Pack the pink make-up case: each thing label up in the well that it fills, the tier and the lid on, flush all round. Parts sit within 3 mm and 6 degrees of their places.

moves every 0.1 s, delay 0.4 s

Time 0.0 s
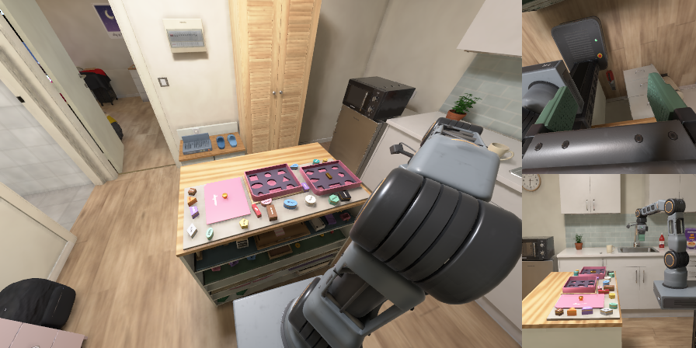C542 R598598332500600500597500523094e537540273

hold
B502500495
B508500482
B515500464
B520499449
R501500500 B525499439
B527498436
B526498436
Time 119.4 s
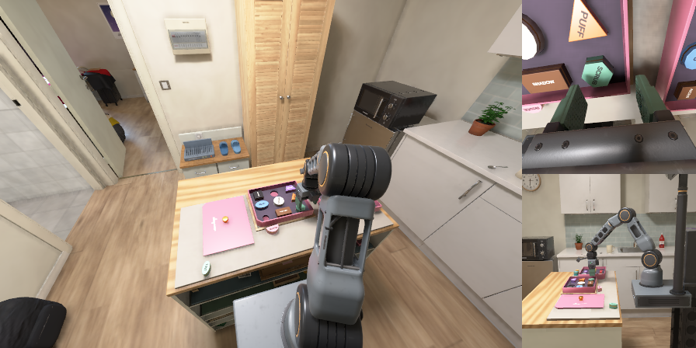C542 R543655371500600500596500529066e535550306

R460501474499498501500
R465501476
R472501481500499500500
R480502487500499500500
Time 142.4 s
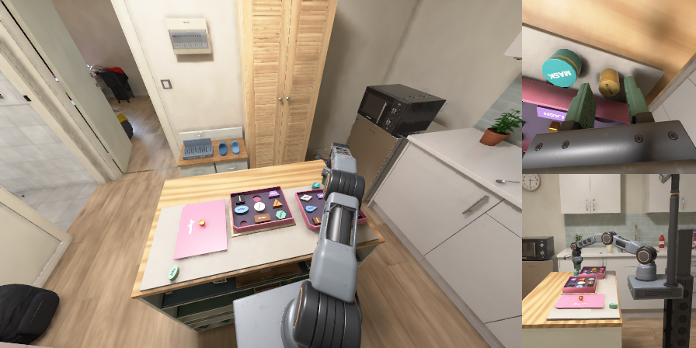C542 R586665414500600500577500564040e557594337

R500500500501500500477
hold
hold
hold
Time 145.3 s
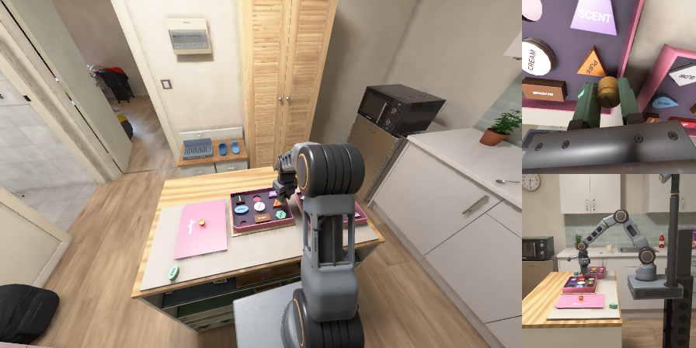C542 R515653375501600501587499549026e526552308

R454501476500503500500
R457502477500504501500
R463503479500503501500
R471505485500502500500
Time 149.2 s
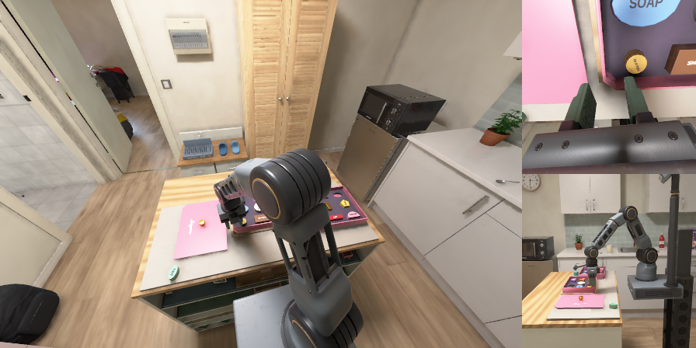C542 R465655345500600500596499529040e507549296

R461500468500511501500
R461501467500511500500
R461501468500511500500
R462500468500510501500
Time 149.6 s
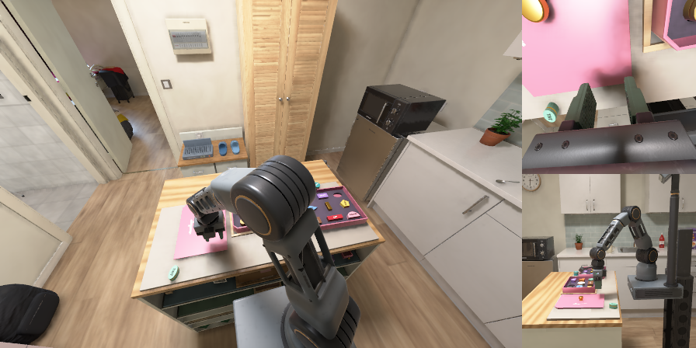C542 R448655331500600500599500514040e500550291

R464500470500510501500
R468501473500510500500
R475502479499508500500
R483503486499505501500
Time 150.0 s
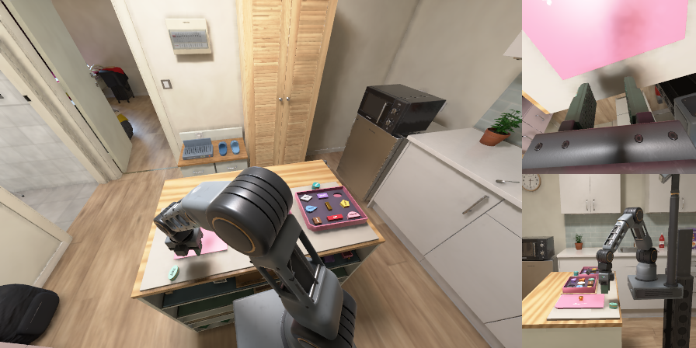C542 R431655316500600501600500497040e492553286

R491502493500503501500
hold
hold
hold
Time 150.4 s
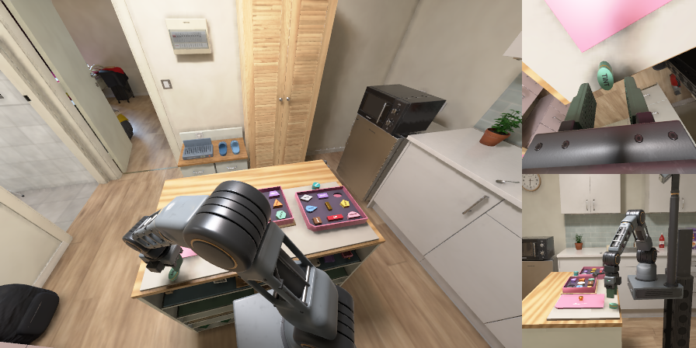C542 R420656307500600500599500485040e485556284

hold
R501516500
R501532499500499500500
R501530500
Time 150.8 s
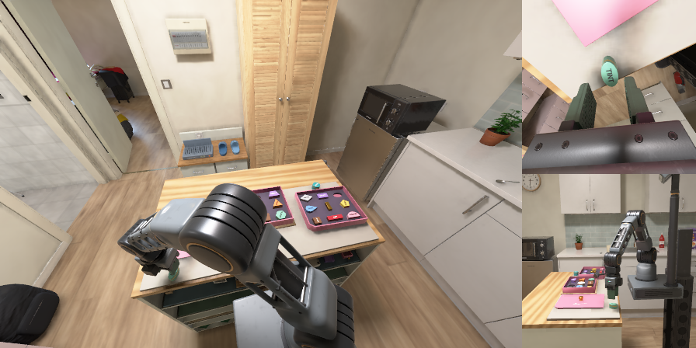C542 R419656306500600500599500484040e485556283

R501519500
R501509500
hold
hold
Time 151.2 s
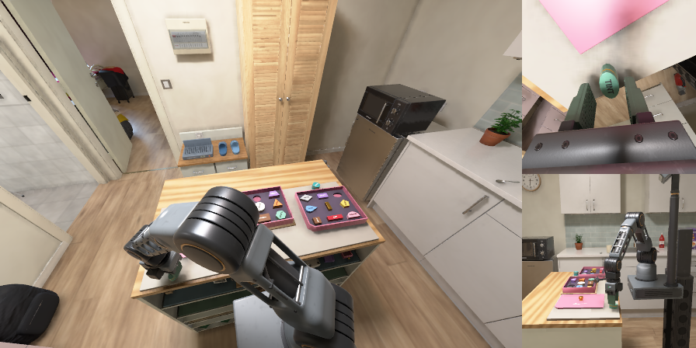C542 R420666306500600500599500485040e481560285

R500499500500500500475
hold
R500500500
hold
hold
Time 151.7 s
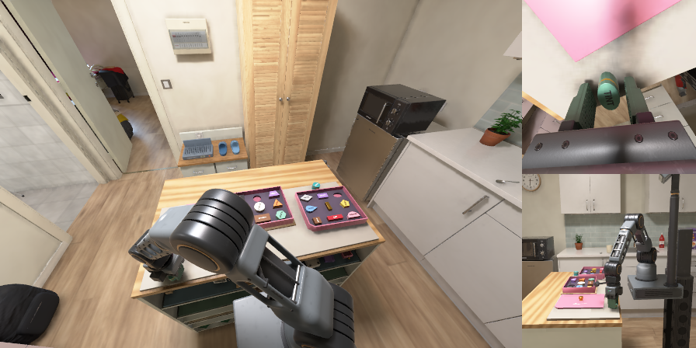C542 R420668306500600500599500485040e480561285

hold
hold
hold
R500494500
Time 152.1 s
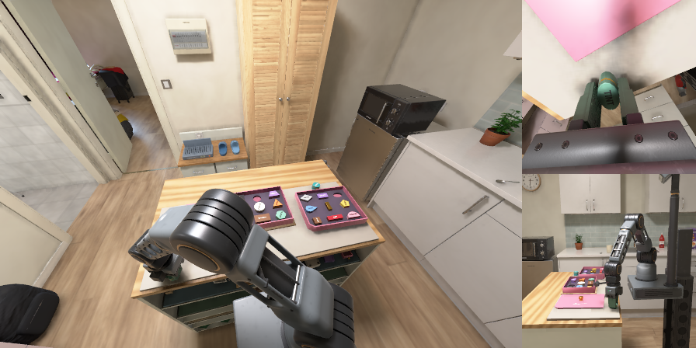C542 R420668306500600500599500485025e480561285

R501487501
R507477504500502500500
R516471508500504500500
R529472514500506500500
R540479520500508500500
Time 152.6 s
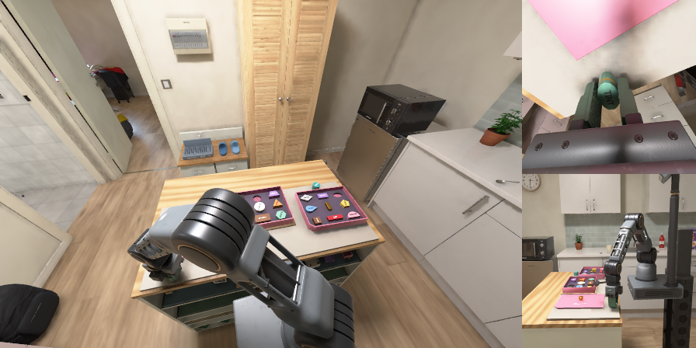C542 R420665306500600500599500485025e481560285

R545488523500509500500
R547495524500509499500
R548499524500510499500
R548501524500510499500
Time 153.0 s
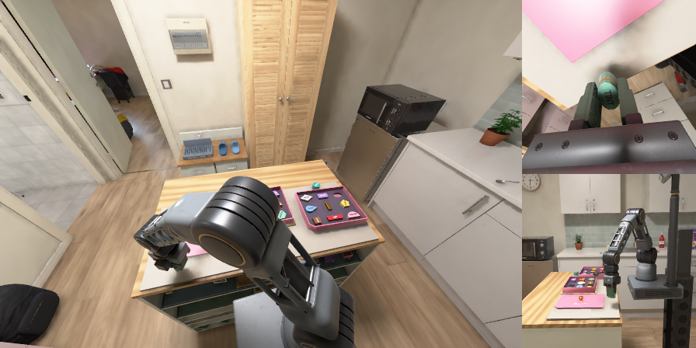C541 R432654312500600500597501476025e493551284

R548501525500510499500
R548500525500510500500
R548500525500510500500
R548500524500510499500
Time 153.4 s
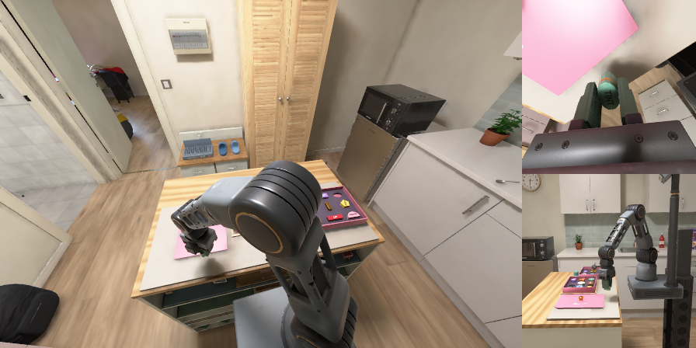C542 R455652324500600500592500461025e505546286

R548501524500510499500
R548501525501509499500
R548501525501509499500
R547500525500510499500
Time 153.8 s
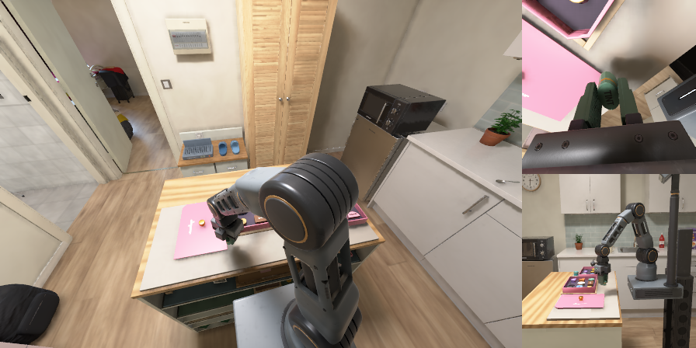C542 R476652335500600499585500447025e514544287

R548500525500510500500
R548500526500510500500
R548500526501510499500
R548500526501510499500
